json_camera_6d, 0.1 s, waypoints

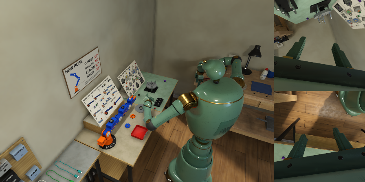R 627 -78 1885, -1 79 62, -4 62 -79, 65. L 135 60 1846, 20 -40 90, -78 -61 -10, 66. Base. Camera 1354, -1 -79 -62
{"right": {"position": [0.627, -0.078, 1.885], "rotation": [0.999, 0.028, -0.027, -0.039, 0.616, -0.787], "gripper": 0.065}, "left": {"position": [0.135, 0.060, 1.846], "rotation": [-0.589, 0.681, 0.434, -0.784, -0.613, -0.102], "gripper": 0.066}, "base": [0.000, 0.000, 0.000]}

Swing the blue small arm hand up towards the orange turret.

{"right": {"position": [0.627, -0.078, 1.885], "rotation": [1.000, 0.019, -0.022, -0.029, 0.616, -0.787], "gripper": 0.065}, "left": {"position": [0.099, 0.069, 1.850], "rotation": [-0.665, 0.713, 0.222, -0.713, -0.519, -0.471], "gripper": 0.067}, "base": [0.000, 0.000, 0.000]}
